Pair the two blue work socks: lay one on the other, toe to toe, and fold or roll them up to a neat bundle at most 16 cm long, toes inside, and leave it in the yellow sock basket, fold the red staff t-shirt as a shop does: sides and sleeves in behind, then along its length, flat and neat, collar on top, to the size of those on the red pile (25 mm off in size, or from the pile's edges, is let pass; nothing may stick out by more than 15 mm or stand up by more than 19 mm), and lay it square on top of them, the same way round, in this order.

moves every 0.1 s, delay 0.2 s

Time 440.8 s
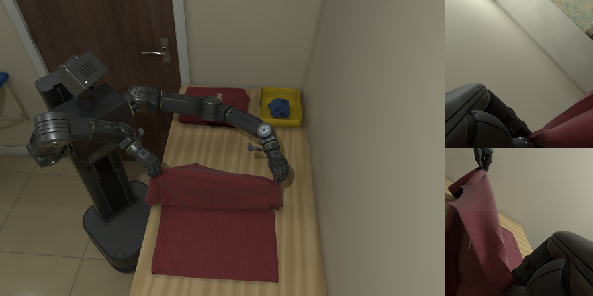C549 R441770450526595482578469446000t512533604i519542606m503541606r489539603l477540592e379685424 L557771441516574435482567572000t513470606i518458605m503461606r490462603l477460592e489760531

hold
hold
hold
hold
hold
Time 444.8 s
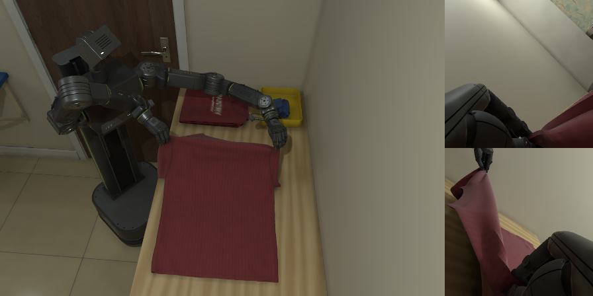C549 R445771492526595482579469447000t512533604i519542606m503541606r489539603l477540592e383685466 L561771484516574435482567572000t513470606i518458605m503461606r490462603l477460592e492760573

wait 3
R499503505501499501500 L499502505501500500500
R499506510502498502500 L500505511503501500500
R500510516503496504500e514511497 L502509517504502501500
R500512520503496505500e518518491 L503511521505503501500
R500514523504495506500e522524487 L503514523505503501500
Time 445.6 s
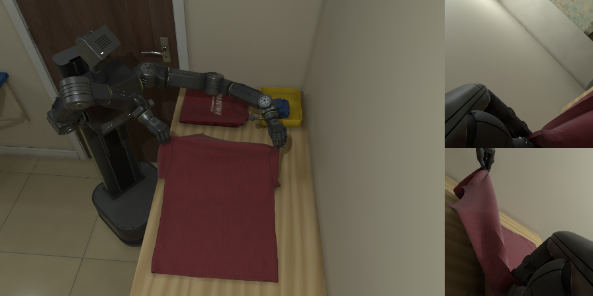C549 R445773495523596485581472448000t512533604i519542606m503541606r489539603l477540592e385687466 L561773487515576437483565574000t513470606i518458605m503461606r490462603l477460592e492760574

R500516524504495506500e523528487 L503515523505504501500
R500516524504495506500e524529488 L503515524505504501500
R500516523503495505500e524531490 L502515524505504501500
R500515522503495504500e523531491 L502514523504503500500
R499516522503494504500e522533492 L502515522503503500500
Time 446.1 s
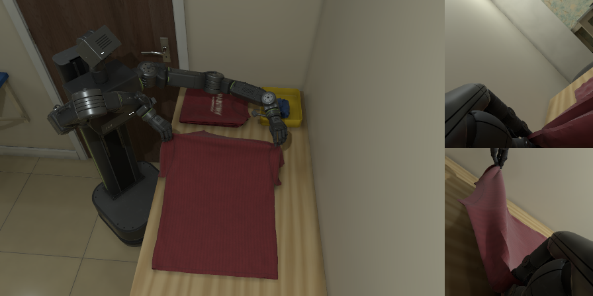C549 R446779504517598490586481452000t512533604i519543606m503541606r489539603l477540592e395697462 L562779496511580441485560579000t514470606i518458605m503461606r490462603l477460592e492761576

R500516522502494503500e521533494 L502515521502503500500
R500516521502494503500e520532497 L502515521502503500500
R500516520502495503500 L501515521502503500500
R500515519502495503500i495473484 L501514520502503500500
R499514518501495502500 L500513517502503500500
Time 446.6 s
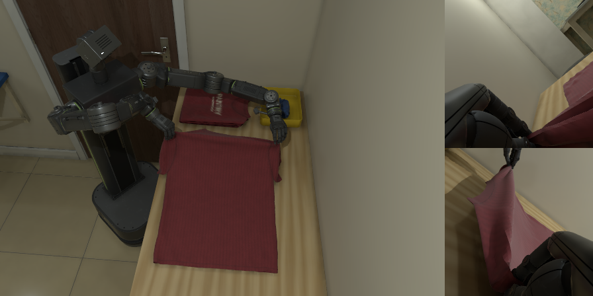C549 R447787514512599494590487459000t513534604i519543606m503541606r489539603l477540592e403710461 L564787506508582443489557581000t514470606i518458605m503461606r490462603l477460592e492762577

R499511515501496502500e510515504 L500511514
R498507510e507513501 L499507509
R498503505 L498503505500501500500
hold
hold
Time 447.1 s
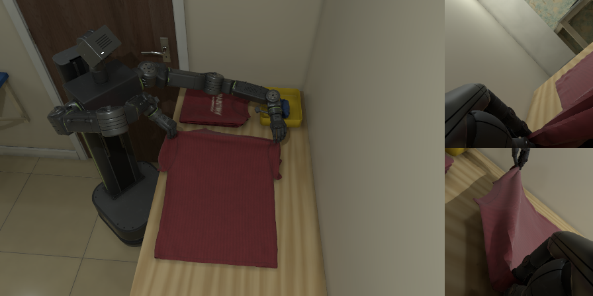C549 R447790519510599496592489462000t513534604i519543606m503541606r489539603l477540592e407715463 L564791510506583444491556582000t514469606i518458605m503461606r490462603l477460592e492762576

L498498500
hold
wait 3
R498507501 L498506501502498500500
R498514502 L498513502503497500500
R498522503 L498520502503495500500
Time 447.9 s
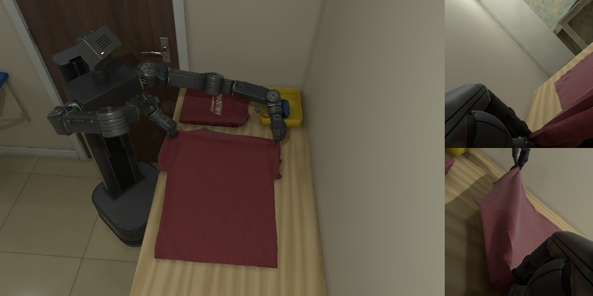C549 R447791519510599496592489462000t513534604i519543606m503541606r489539603l477540592e408716463 L564791511506583444491556582000t514469606i518458605m503461606r490462603l477460592e492762576

R498525503 L498523503504494500500
R498527504 L498525503504493500500
R498526505 L497524504504493500500
R498524506 L497521505504493501500
R498520507 L498518506505493501500
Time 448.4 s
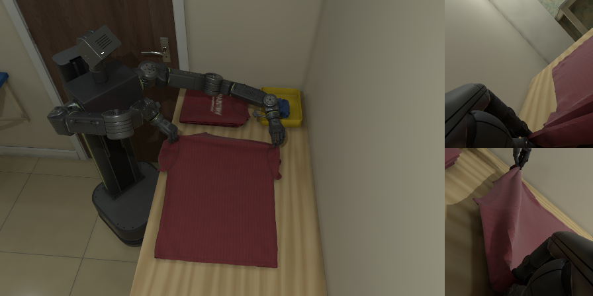C549 R447801520510599496592489462000t513534604i519543606m503541606r489539603l477540592e411722466 L564801512510586450484551584000t514470606i518458605m503461606r490462603l477460592e490767580

R499518508 L498516507505493501500
R499516509 L498515508506494501500
R499515508e507510512 L499512508505494501500
R499512508e505505509 L499510507504495501500
R498508505
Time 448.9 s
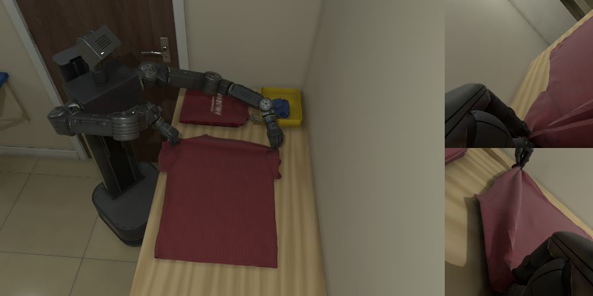C549 R447809523510599496592489462000t513534604i519543606m503541606r489539603l477540592e415728470 L564808515512589457475545586000t513470606i518458605m503461606r490462603l477460592e489769585

L499503503502498500500
L499500501
hold
hold
B499501500
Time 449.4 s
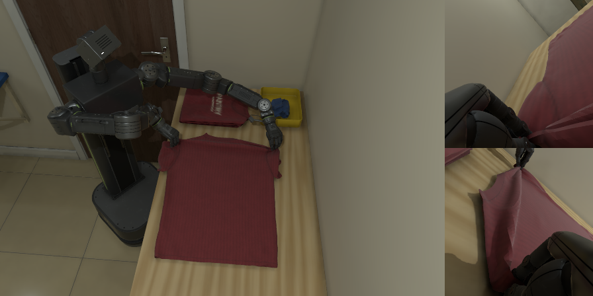C549 R447811524510599496592489462000t513534604i519543606m503541606r489539603l477540592e416729472 L564810516513591460472542586000t513470606i518458605m503461606r490462603l477460592e488769587

B494507499
B487515499
B483520498
L499498504 B486516499
hold
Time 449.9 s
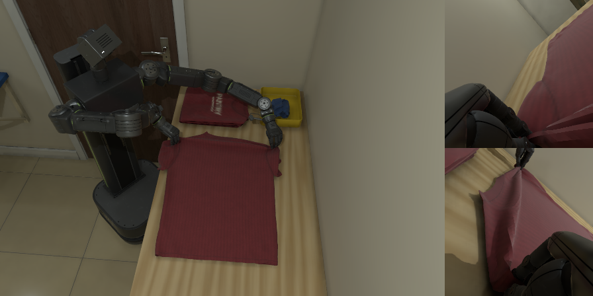C549 R447811533510599495592489462000t513534604i519543606m503541606r489539603l477540592e416729479 L564810524513591460472542586000t513470606i518458605m503461606r490462603l477460592e489769594

hold
hold
hold
hold
hold
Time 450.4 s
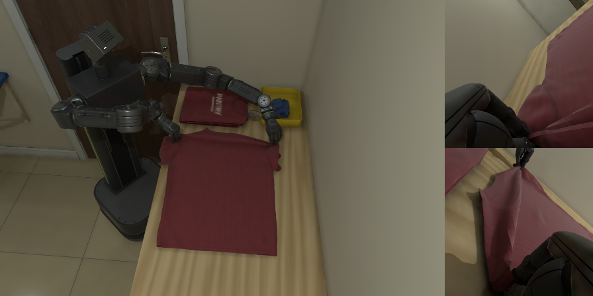C549 R447811533510599496592489462000t513534604i519543606m503541606r489539603l477540592e416729481 L564810524513591460472542587000t513470606i518458605m503461606r490462603l477460592e489769595

hold
hold
hold
hold
hold
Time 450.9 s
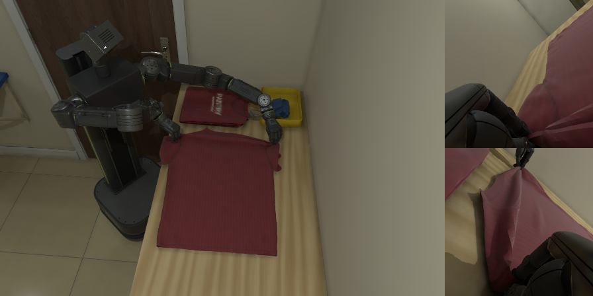C549 R447811533510599496592489462000t513534604i519543606m503541606r489539603l477540592e416729481 L564810525513591460472542586000t513470606i518458605m503461606r490462603l477460592e489769596

R499499500
hold
hold
hold
hold
hold
R498500500
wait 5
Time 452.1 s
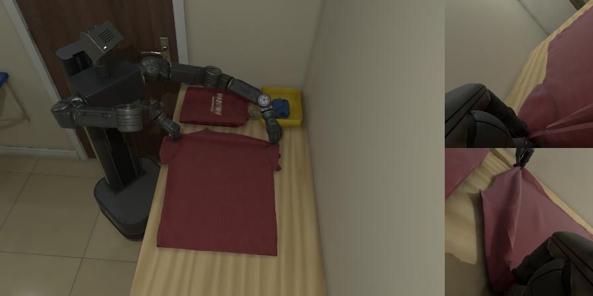C549 R448811533510599496592489462000t513534604i519543606m503541606r489539603l477540592e416729481 L564810525513591460472542586000t513470606i518458605m503461606r490462603l477460592e489769596

Rt506537475i496475486m502487492r500501500l499501500 Lt506456472i496524487m502511493r500499500l500499500
Rt503521489i498489495m501499497r499508501l498506501 Lt502473487i498510495m500499497r499492500l498492501
Rt500495499i499509500m500513500r498520501l497522501 Lt500502498i500488501m500486500r498478502l498481501
Rt500481500i499519500m500520500r499523500l500525500 Lt499516499i500479500m500474501r499477500l500477500
Rt499476501i499520499m501517499r500518500 Lt500520499i501479499m501478500l501484499
Ri499515498m501513499r502509499 Lr501492498l501492499
Rt500493500i500505499m500506499l501503499 Lt500506500i500495500m501496499l501496499
Rr501501499
